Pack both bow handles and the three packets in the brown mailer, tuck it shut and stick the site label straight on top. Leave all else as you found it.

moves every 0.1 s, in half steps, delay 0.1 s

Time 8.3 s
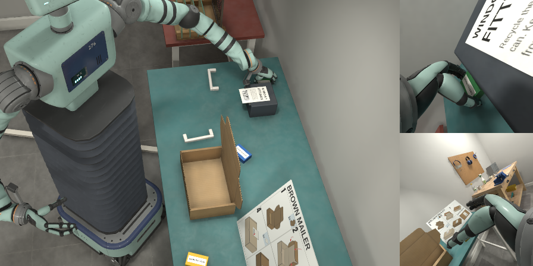C555 R417813400591511541542491410081t513490603i518589604m503590605e332829465 L584886593501598522400502494057t513496605i517426606m503426605e501805604

Lt500486499i500506500m500505499
L499494499t501481499i500511500m500507500
L497474500m500508499
L496454498500502500500t501481498i500512500m500511499
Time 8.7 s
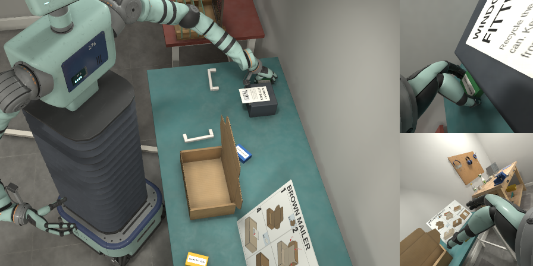C555 R418813400591511541542491410081t513490603i518589604m503590605e332829465 L583884593501597522400502494054t513493605i518426606m503426605e500804605

L492444497499506499500e497462541
L487440495497508497500e494456544
L479440489497514497500e487454548
L471440483497520494500e483450549
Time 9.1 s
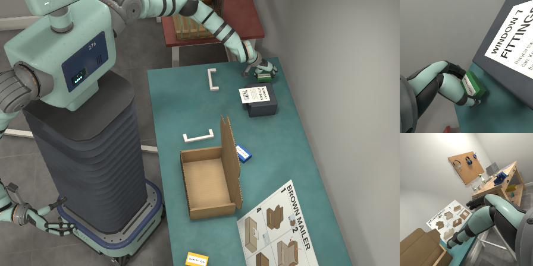C555 R417813401591511541542491410081t513490603i518589604m503590605e332829465 L581872592505598521400505501054t513494605i518427606m503427605e498795615

L463448478497522494500
L457452475496526496500
L451462469495528494500
L446468463495528494500
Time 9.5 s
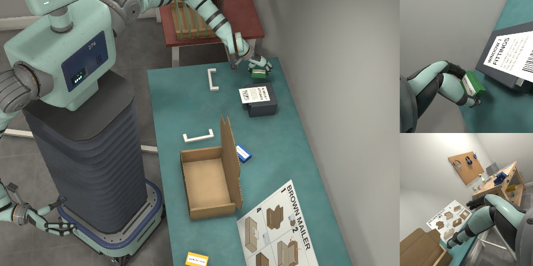C555 R417813401590511541542491410081t513490603i518589604m503590605e332828465 L574863587512598518402509517054t513494605i518427606m503427605e495787622

L443476460496528496500
L442482459494526497500
L443486457494524497500
L446490457496524498500
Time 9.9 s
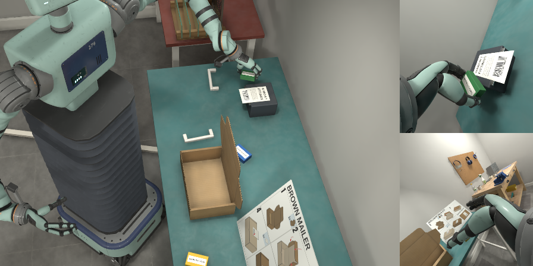C555 R417813401591511541542491410081t513490603i518589604m503590605e332828465 L560858577520597511409515538054t513494605i518427606m503427605e489780629

L448492459496522498500
L449494457496520498500
L448496456496520498500
L450496456497520497500
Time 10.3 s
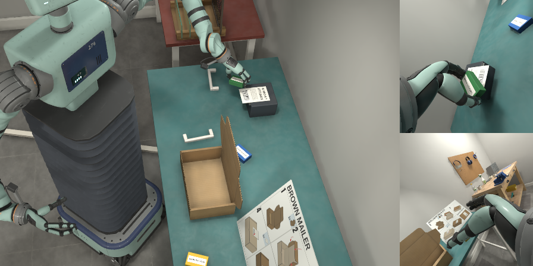C555 R417813401591511541542491410081t513490603i518589604m503590605e332828465 L550857568522597505415517550054t513494605i518427606m503427605e487780631

L452498455497518497500e496508501
L451500453497518500500t499480498m501509499e497510500
L452498452497518500500e496516498
L455500452496518498500e499518496
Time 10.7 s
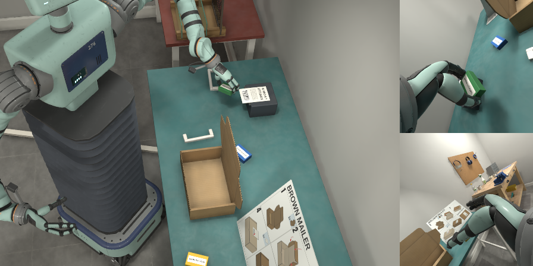C555 R417813401591511541542491410081t513490603i518589604m503590605e332828465 L538857557525597500425520563054t512494605i518427606m504427605e485783632

L456500450496518498500e499524493
L458500449499518499500
L461500446499518499500
L462502445499516499500
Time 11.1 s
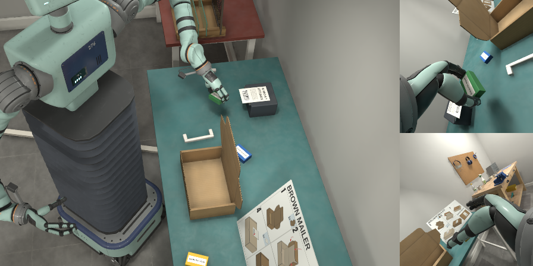C555 R417813401591511541542491410081t513490603i518589604m503590605e332829465 L530858547526596495433522571054t512494605i518427606m504427605e485788630

L465500442499516499500t502480498
L467500441500516500500
L469500438500516500500
L475500436501516499500
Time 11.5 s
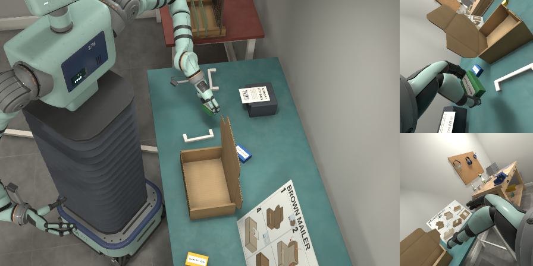C555 R417813401591511541542491410081t513490603i518589604m503590605e332829465 L521858532526596491444522579054t513494605i518427606m504427605e487798624

L481500436503516500500
L485500432503516500500
L491500415506518500500e542530433
L496502405506518500500e549528418
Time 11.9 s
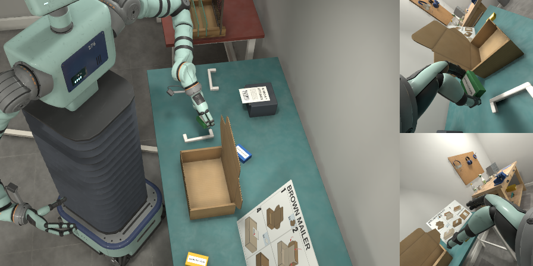C555 R417813401591511541542491410081t513490603i518589604m503590605e332829465 L518859518526596491453521586054t513494605i518427606m504427605e491804616

L501502414507516502500e542520422
L508502427507514502500
L511502435506512500500
L513504438507512502500
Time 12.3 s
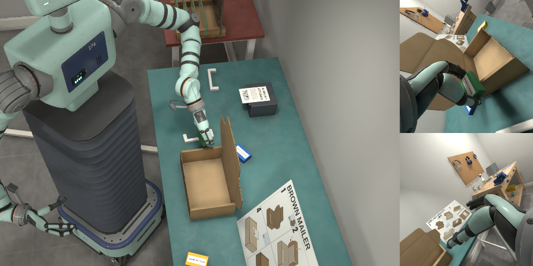C555 R417813400591511541542491410081t513490603i518589604m503590605e332829465 L519861500525597494463515592054t513494605i518427606m504427605e501809599

L518508440510514502500
L522516438510516502500
L522532444510518502500
L520546454510518502500
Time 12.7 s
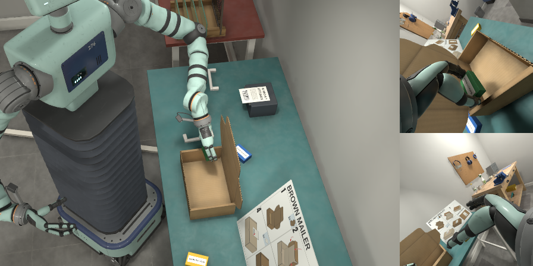C555 R417813400591511541542491410081t513490603i518589604m503590605e332829465 L523865486523597498474508596054t513494605i518427606m504427605e507809583

L514554471507514502500
L507556488503510500500
L503548497501504499500
L500540500500502500500
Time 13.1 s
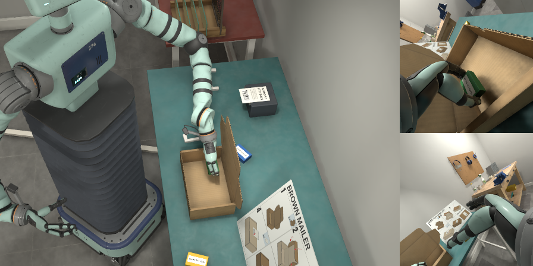C555 R417813400591511541542491410081t513490603i518589604m503590605e332829465 L526878480522598501483503599054t513494605i518427606m504427605e507811571

L500534500500502500500
L501530501
L499516501
hold
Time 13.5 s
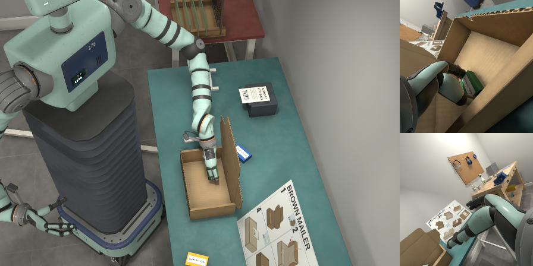C555 R417813400591511541542491410081t513490603i518589604m503590605e332829465 L526885480522598501484502599054t513494605i518427606m504427605e505813569

Lt502480498i499510499
hold
hold
hold
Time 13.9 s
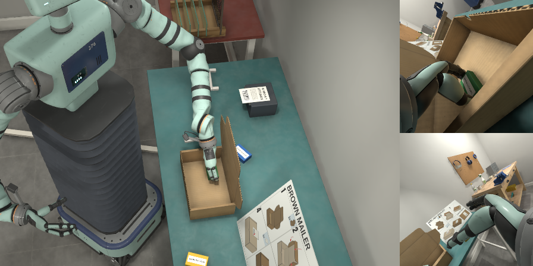C555 R417813400591511541542491410081t513490603i518589604m503590605e332829465 L526885480522598501484502599054t514494605i517427605m504427605e505813569

L500498503
L501498504
hold
hold
hold
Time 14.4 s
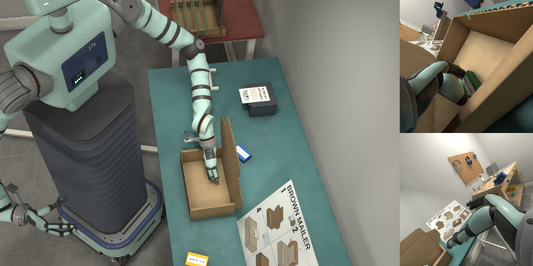C555 R417813400591511541542491410081t513490603i518589604m503590605e332829465 L526885480522598501484502599054t514494605i517427605m504427605e505813569

L499494501t500490499i500505500m500505499
Lt499500500i500501500m500501500
Lt500501500i500499500m500499500
L500492503t500501500i500498500m500498500
L500472503t500501500i500497500m500497500
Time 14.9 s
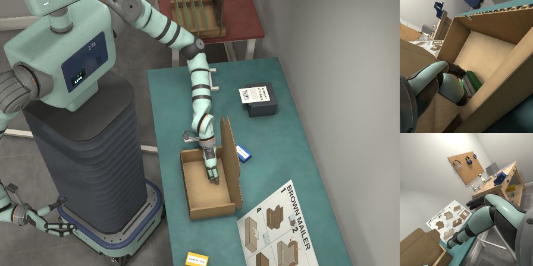C555 R417813400591511541542491410081t513490603i518589604m503590605e332829465 L526885480522598501484502599058t514497605i518426605m504426605e506813570

L499450501t500502500i500497500m500497500
L497430506497502500500t500505500i500495500m500495500
L494420511493504498500e523464533
L490426515490504498500t499503500
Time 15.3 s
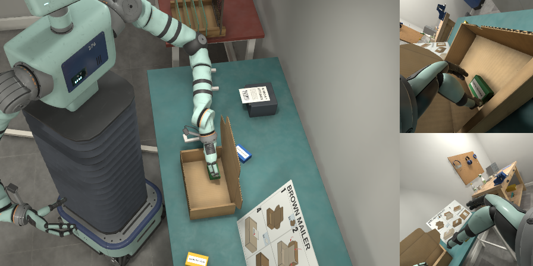C555 R417813400591511541542491410081t513490603i518589604m503590605e332829465 L526875481522597500485503599063t514499605i518423605m504423605e508809573

L488434519487506498500
L485428528487510498500
L479416536487512495500
L476416539489512494500
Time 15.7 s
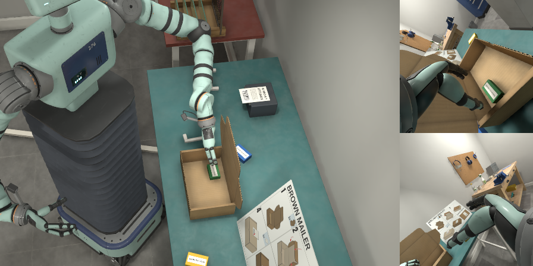C555 R417813400590511541542491410081t513490603i518589604m503590605e332829465 L524859485524597491490512599069t513502605i518420605m504420605e511802583

L477420540490512495500
L476422539493512496500
L476422539492512494500
L475418543489514491500
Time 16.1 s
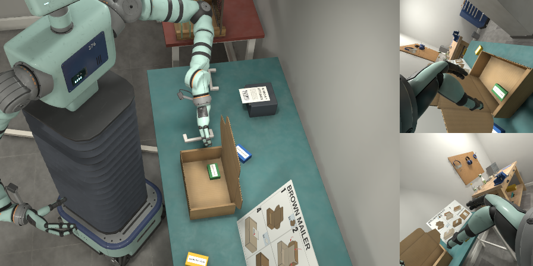C555 R417813400590511541542491410081t513490603i518589604m503590605e332829465 L519841493528594481499520598069t513502605i518420605m504420605e512792596

L472416546488516490500
L475432543486514488500
L479454536486510488500
L487476521493506493500
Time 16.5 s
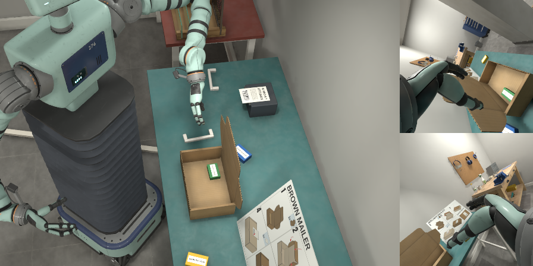C555 R417813400590511541542491410081t513490603i518589604m503590605e332829465 L513823503534589468513529595069t513502605i518420605m504420605e508777612

hold
hold
hold
hold
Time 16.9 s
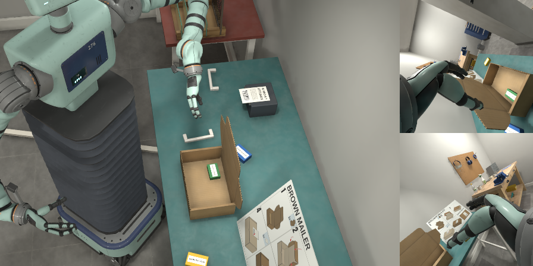C555 R417813400591511541542491410081t513490603i518589604m503590605e332829465 L512822504535587466515531594069t513502605i518420605m504420605e507776612

hold
R499500501 L499500501
R499512501e486502494 L500512500e500514500
R500526500e476510489 L500526500e501532501
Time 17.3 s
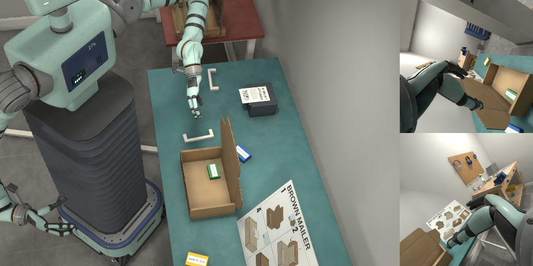C555 R417814400591511541542491410081t513490603i518589604m503590605e332829465 L512822504535587466515531594069t513502605i518420605m504420605e507776612

R501538499e479524489 L500540500e501546501
R501546499e486530494 L500548500e501552501
R500548500e493534498 L501548499e500554500
R499542501e494532500 L500542500e503548500
